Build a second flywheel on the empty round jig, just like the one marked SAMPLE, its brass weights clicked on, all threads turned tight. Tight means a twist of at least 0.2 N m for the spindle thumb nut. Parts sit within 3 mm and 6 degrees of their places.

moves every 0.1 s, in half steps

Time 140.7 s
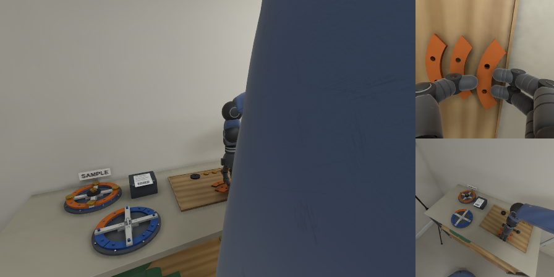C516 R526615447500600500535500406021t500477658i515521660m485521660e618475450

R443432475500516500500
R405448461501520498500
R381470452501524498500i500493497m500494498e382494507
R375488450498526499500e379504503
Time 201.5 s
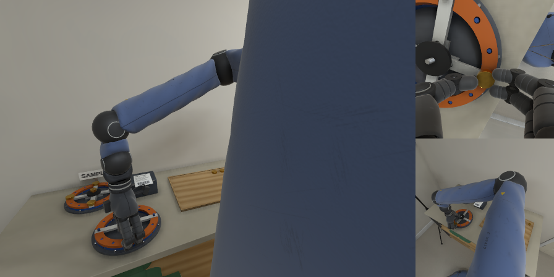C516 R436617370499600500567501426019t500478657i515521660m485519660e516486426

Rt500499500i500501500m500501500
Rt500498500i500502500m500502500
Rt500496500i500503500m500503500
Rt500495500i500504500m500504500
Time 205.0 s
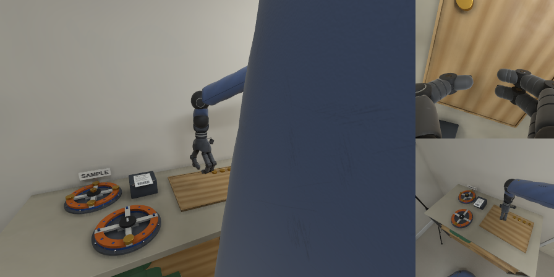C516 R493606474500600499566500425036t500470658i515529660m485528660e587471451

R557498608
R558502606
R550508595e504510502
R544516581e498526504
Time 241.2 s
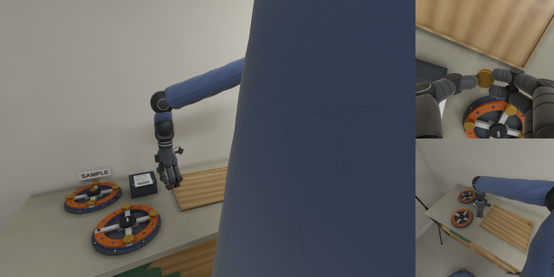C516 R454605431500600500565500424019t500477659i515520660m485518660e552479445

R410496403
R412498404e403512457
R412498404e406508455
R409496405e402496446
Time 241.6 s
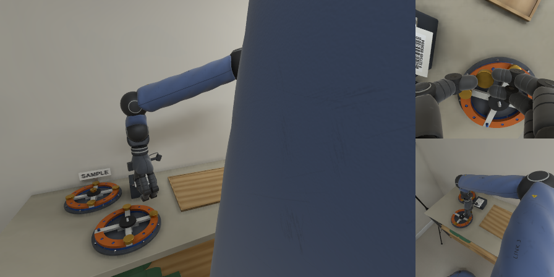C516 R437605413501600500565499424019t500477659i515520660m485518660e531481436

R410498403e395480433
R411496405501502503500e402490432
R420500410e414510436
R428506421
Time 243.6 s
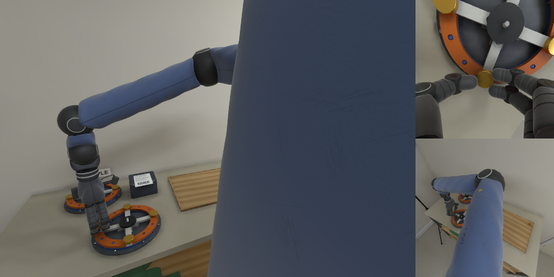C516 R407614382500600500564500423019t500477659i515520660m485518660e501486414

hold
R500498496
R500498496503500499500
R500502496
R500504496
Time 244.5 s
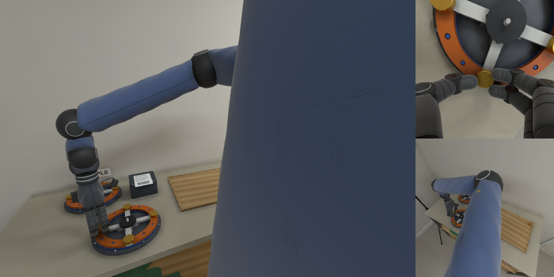C516 R406616381500600501564500423019t500477659i515520660m485518660e500488413

hold
R501502498m500496499
R501508498
R501510498
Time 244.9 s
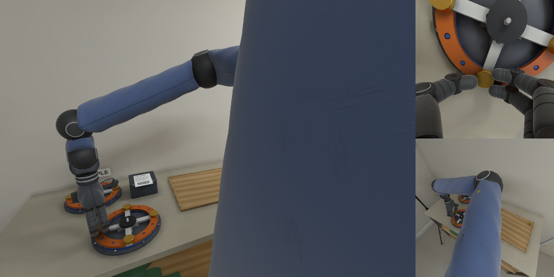C516 R406617381500600501564501423019t500477658i515520660m485518660e500488413

R501514498
R501516498
R501516498
hold
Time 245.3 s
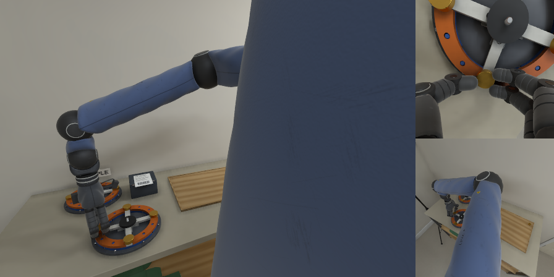C516 R406617381500600501564501423019t500478657i515521660m485518660e500489413

R502512496i500492497m500493497
R502506496
R501498498
R501496498
hold
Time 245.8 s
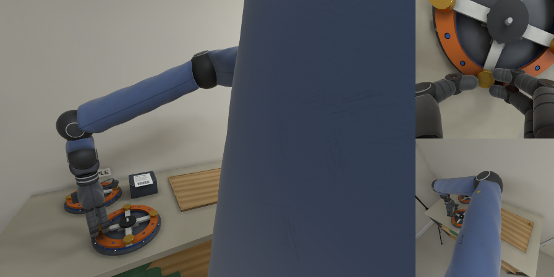C516 R406617381500600501564501423019t500478657i515521661m485518661e500488413

R502498496
hold
Rt500505498i500494497m500495497
Rt500502499i500498499m500498499
Rt500499500i500501500m500501500
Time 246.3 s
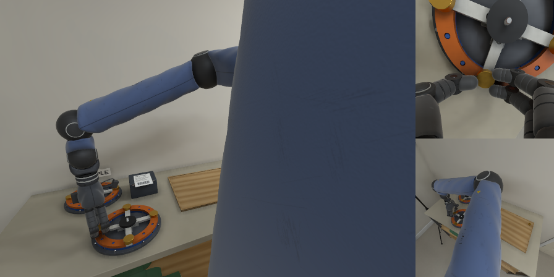C516 R406617381500600501564501423019t500478657i515521661m485518661e500488413

Rt500498500i500503500m500502500
Rt500496500i500504500m500504500
Rt500495501i500505500m500505500
Rt500494501i500506500m500509500
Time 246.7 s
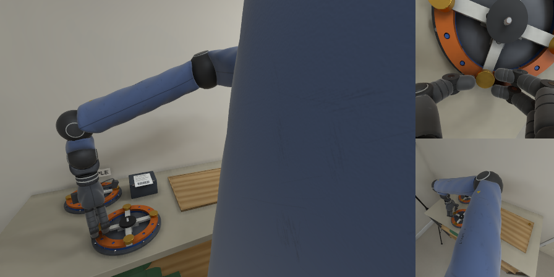C516 R406617381500600501564500423028t500473658i515526661m485523661e500488413

Ri500504499m500507499
hold
hold
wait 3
R501494498
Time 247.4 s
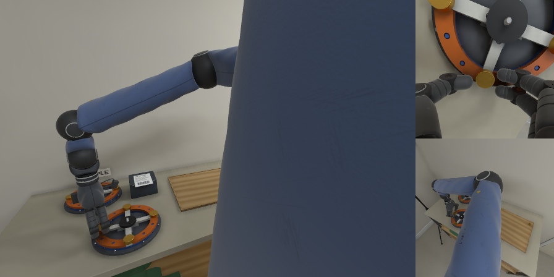C516 R406617381500600501564500423036t500470658i515529660m485529660e500488413

R501488498
R501480498
R504470502
R517458515
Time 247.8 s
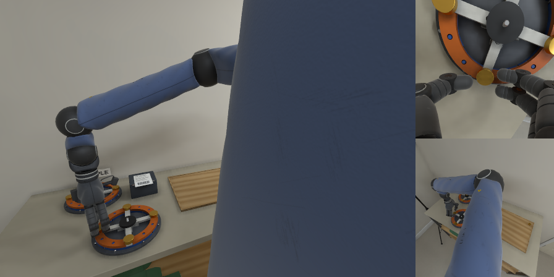C516 R407614381500600501564500423036t500470658i515529660m485529660e501486414

R536452534e537464532
R563462561e561468551
R585478584e586478569
R594492593e593484568
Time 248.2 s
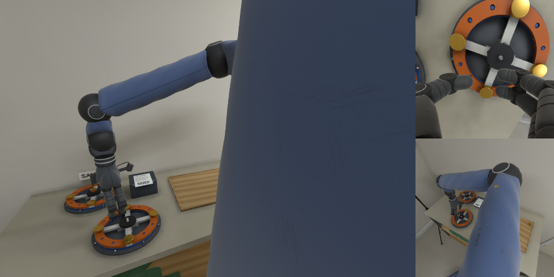C516 R419606394500600501564501423036t500470658i515529660m485529660e514479425

R596496594
R594496593
R594496593498498499500
R593500590
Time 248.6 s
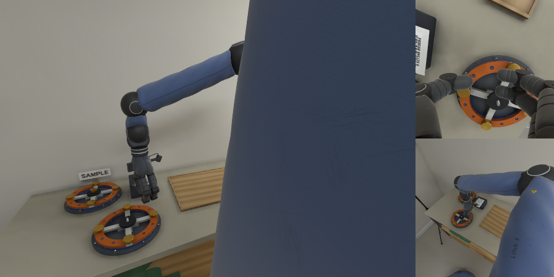C516 R440606414499600500565501424036t500470658i515529660m485529660e536476438

R594500593e594488541
R594498593
R592496592
R592498592501500498500
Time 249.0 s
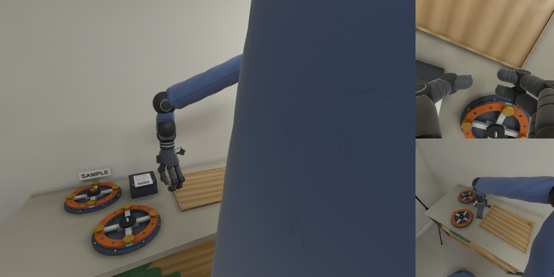C516 R460606434499600500565500424036t500470658i515529660m485529660e558474446

R592498592
R595498591e589490519
R595498591
R592496592500498500500
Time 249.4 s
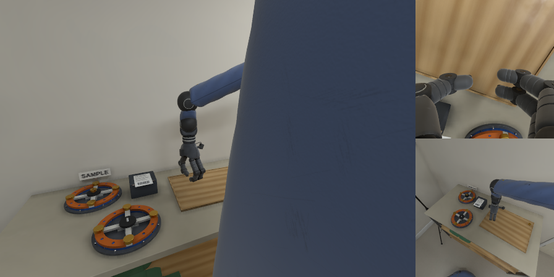C516 R481606455500600500565500424036t500470658i515529660m485529660e578472450

R592496592
R594496593e573498506
R594498593e568498503
R592498592e564500501
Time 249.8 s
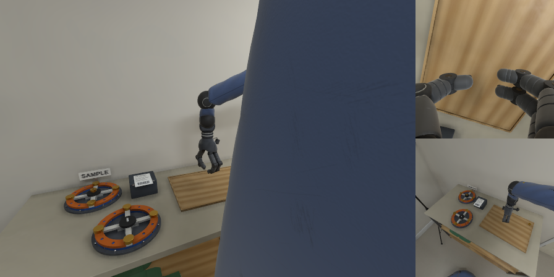C516 R501606475499600499566500425036t500470658i515529660m485529660e596471451

R593498590e558504500
R592496592
R594496593e558528500
R593498590501498498500e549534500
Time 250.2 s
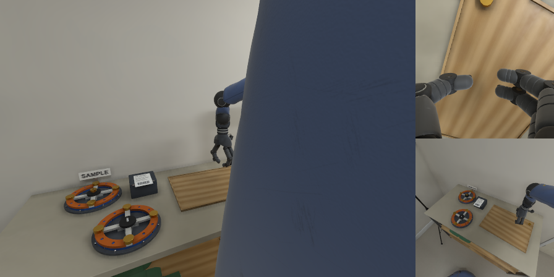C516 R522606495499600499566500425036t500470658i515529660m485529660e610472451

R591502589
R580508581
R571516568
R547528544e505536503
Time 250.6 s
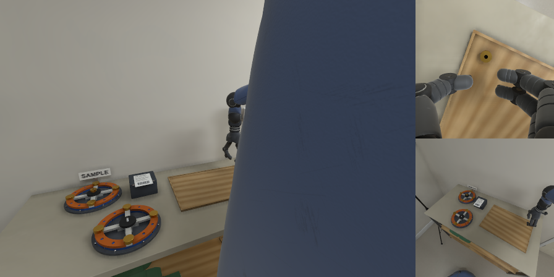C516 R540609513500600499566499425036t500470658i515529660m485529660e617476451

R526538524e503548504
R510534507e498544504
R503522499
R500508496
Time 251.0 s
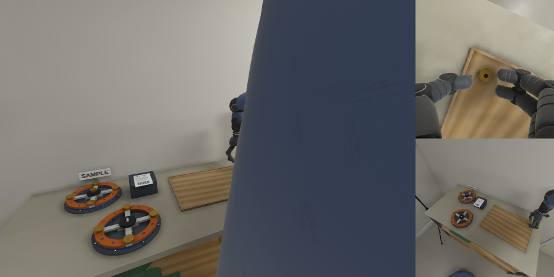C516 R544616517500600499566499425036t500470658i515529660m485529660e618483451

hold
R499496497
hold
hold
hold
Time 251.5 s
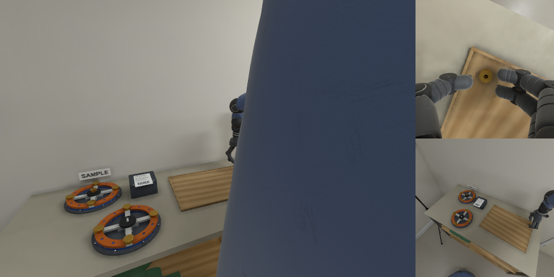C516 R544616517500600500566500425036t500470658i515529660m485529660e618483451

R497496496
hold
hold
hold
R500502496t500506500i500495500m500495500
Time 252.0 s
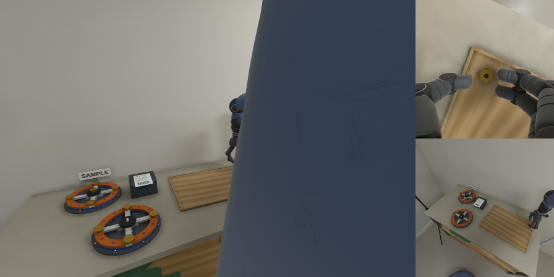C516 R544616517500600500566500425036t500470658i515529660m485529660e618483451

R500508496
R500512496i500495500m500495500
R499512497t500501499i500499499m500500499
R499510497t500500501i500499500m500499500
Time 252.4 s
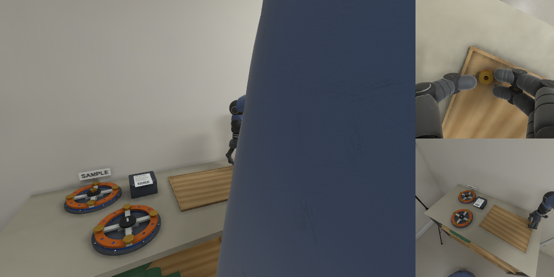C516 R544619516500600500566500425026t500475658i515524660m485524660e617485451

R500506496t500499500i500498500m500498500
R500504496t500502498i500496499m500495499
Rt500501500i500500501m500499500
Ri500501501
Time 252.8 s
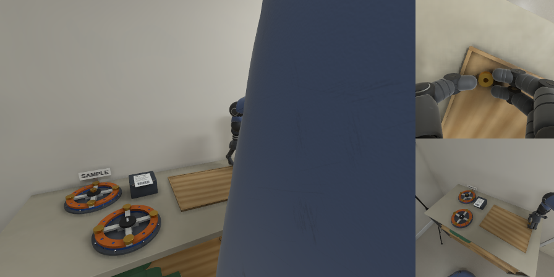C516 R544621516500600500566500425023t500476658i515522660m485522659e617486451

Rt500499501m500502501
Ri500501500
hold
Rt500505500i500495500m500496500
Rm500495500
Rt500505500i500495500m500495500
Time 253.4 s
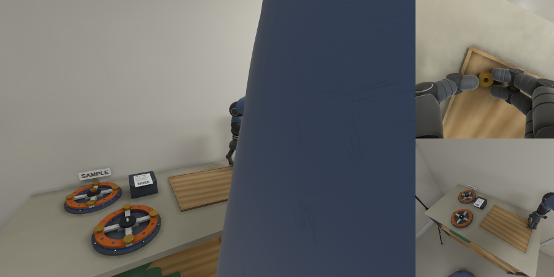C516 R544621516500600500566500425017t500480658i515519660m485519660e617486451

Rt500503500i500494500m500495500
Rt500503500i500499500m500495500
Rt500498500m500495500
R499498497t500500499i500498498m500500499
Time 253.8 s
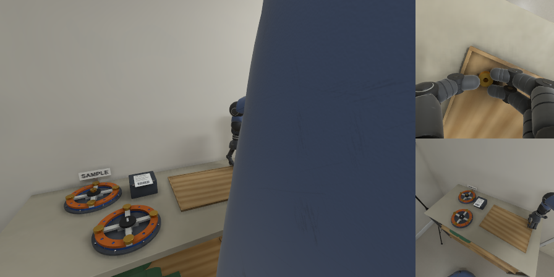C516 R544621516500600500566500425014t500480659i515517661m485515661e617486451

Rt500503498i500495498m500498498
Rt500506497i500494498m500497498
Rt500505498
hold
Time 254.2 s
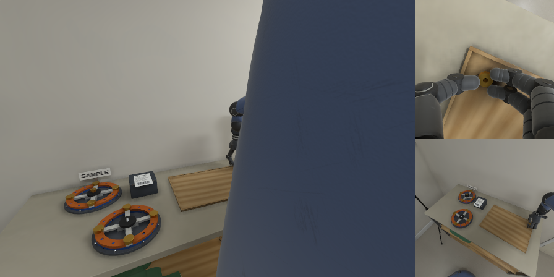C516 R544621516500600500566500425013t500481658i515517661m485515660e617486451

Ri500494497
hold
hold
R499486497
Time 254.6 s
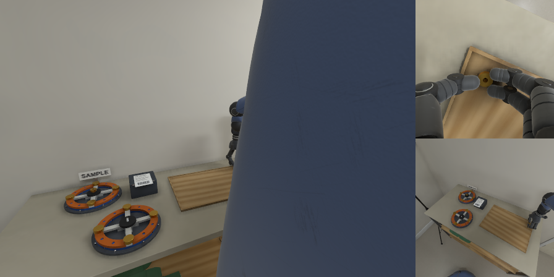C516 R544621516500600500566500425013t500481658i515517661m485515660e617486451

R499470497
R494446490500492500500
R482430478500482500500
R456436450500472500500t500505498m500496498
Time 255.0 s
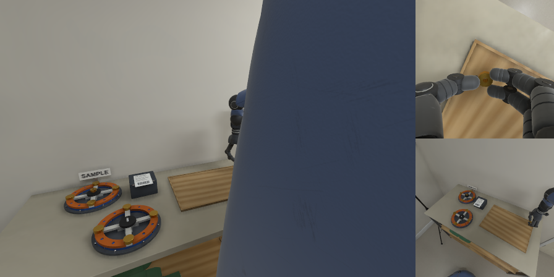C516 R541610514500600500573500431013t500481658i515517661m485515660e619481451

R432454423500464500500t500506498i500493497e475468501
R416474405498458499500t500505498i500494497e458476503
R413488402498454499500e451486504
R413496402498450499500t500506497i500493496m500495497e446490504
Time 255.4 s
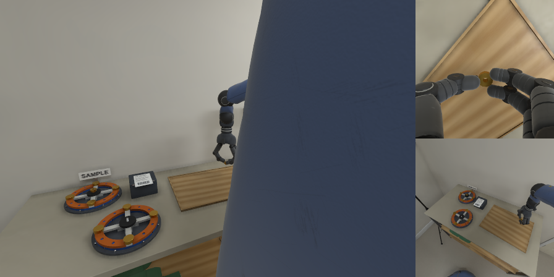C516 R523606494500600500591500458013t500481658i515517661m485515660e613474451

R415498403498448499500e440490503
R413496402497446501500i500492496e438490502
R412498399499444502500e432494501
R413496402500442500500e428494499
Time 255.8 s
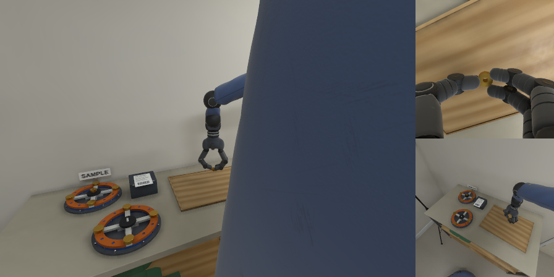C516 R504606474500600500600500498013t500481658i515517661m485515660e600471451

R413496402500440500500e423490497
R411496401497440501500e416488493
R411496401497440501500
R413496402499440502500
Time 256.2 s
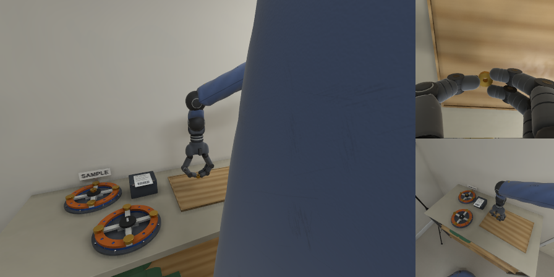C516 R485606453500600500591500542013t500481658i515517661m485515660e582467450

R415496403500440500500
R414496400500440500500
R412498399497442501500e399490473
R412498399497442501500
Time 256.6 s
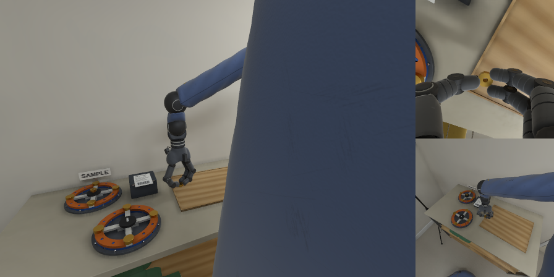C516 R466606433500600500563500577013t500481658i515517661m485515660e561465446

R413496402500444500500
R413496402500448500500
R413496402499450502500
R413498402499452502500
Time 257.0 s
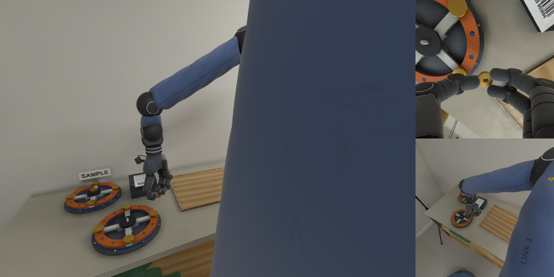C516 R449606415500600500533500594013t500481658i515517661m485515660e539463437

R418498406499456502500
R424500412499464502500e414502449
R433502423500472500500
R446506439500478500500
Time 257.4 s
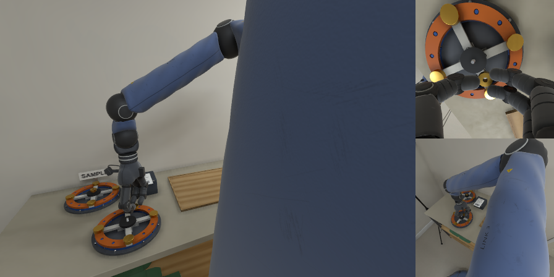C516 R431606395501600500504500600012t500481659i515516661m485515660e520462426

R461510453499484502500
R478514473
R492514489
R499508497
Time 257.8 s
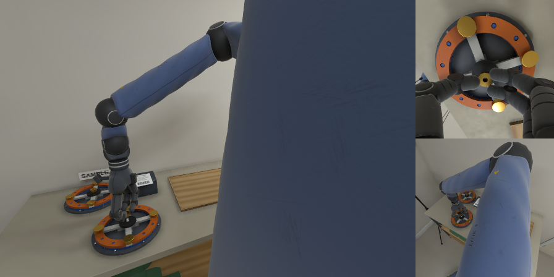C516 R427610391500600500499500600012t500481659i515517661m485515660e513465422

hold
hold
R501498498502500501500
R503498499501500503500
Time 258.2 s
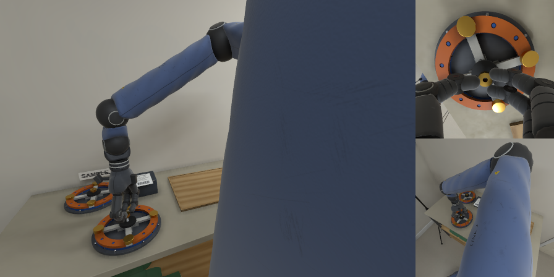C516 R427610391499600500499500600012t500481659i515517661m485515660e514465422

R504498497500500504500
R504502497
R501506498
R499508497
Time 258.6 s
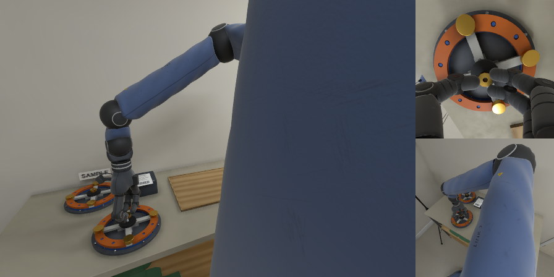C516 R428611391498600500499500600012t500481659i515517661m485515660e515466424

R497508496
R500508496
R501508498
hold
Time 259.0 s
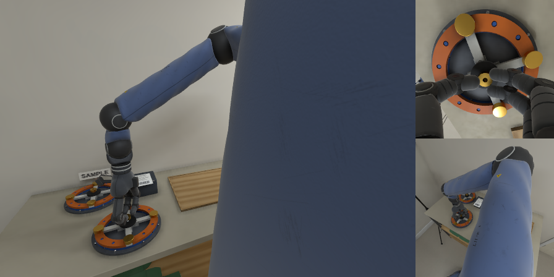C516 R428613391498600500499500600012t500481659i515516661m485515660e515467424

R501500498
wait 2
R501500498502516501500t500507496i500492495m500495497
R501500498502534501500t500508496m500494497
R501500498500560500500
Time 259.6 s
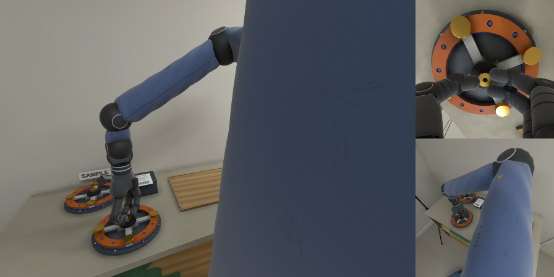C516 R428613391497600500506500600012t500480658i515516661m485515660e515469424

R500500496500582500500
R500500496500592500500
R500500496500594500500
R499500497501594498500
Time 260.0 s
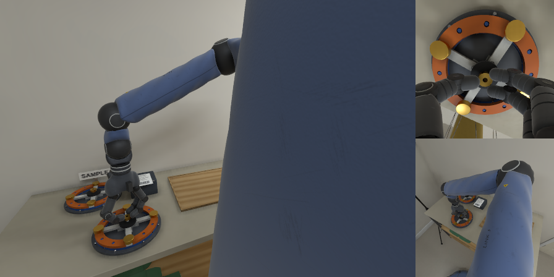C516 R427613391498600501568501573012t500481658i515516660m485515660e518477427

R497500496501594498500e496538500
R497500496503594499500
R497500496502596501500
R499500497500594500500
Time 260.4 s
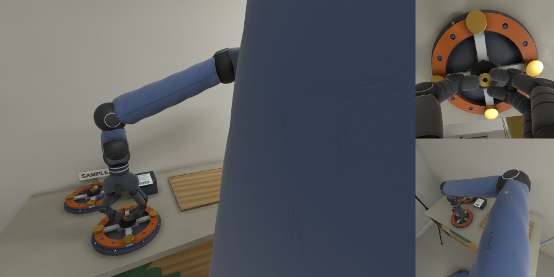C516 R427613391500600503599500512012t500481658i515517660m485515660e518485428

R499500497500594500500
R497500496501594498500
R497500496501592498500
R497500496500590500500e500534500
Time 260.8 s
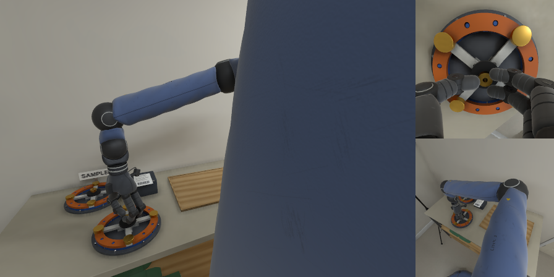C516 R427613391502600502584500446012t500481658i515516660m485515660e519493429

R499500497502590501500e496512498
R499498497502590501500e495496497
R498498499500588500500
R498498499500588500500e498498499
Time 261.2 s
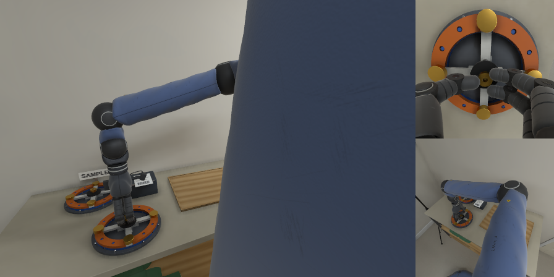C516 R427613391502600501532500405012t500481658i515516660m485515660e520495429

R498498499500590500500e498496499
R499498497500590500500
R498498499500592500500
R498498499500592500500e507532504
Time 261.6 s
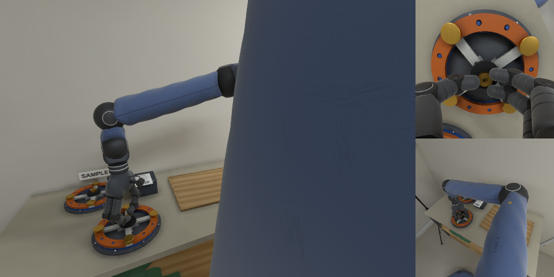C516 R427613391502600499465500406012t500481658i515516660m485515660e521498430

R499498497500590500500e505508503
R499498497500590500500e505496503
R499498497500590500500
R501498498500592500500
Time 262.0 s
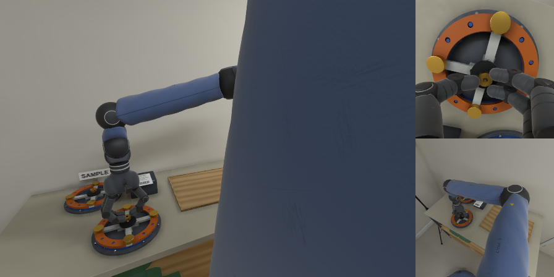C516 R427613391501600498414500449012t500481658i515516660m485515660e522499431

R501498498500594500500e509530505
R501498498500592500500
R501498498500588500500e505514503
R501498498500586500500e505496503
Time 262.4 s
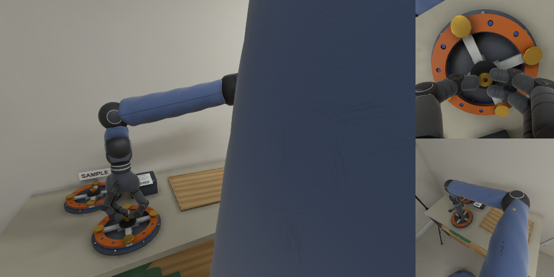C516 R428613391500600497401500514012t500481658i515516660m485515660e525504432

R500498496500590500500
R500498496500592500500e510524503
R500498496500592500500
R500498496502576501500
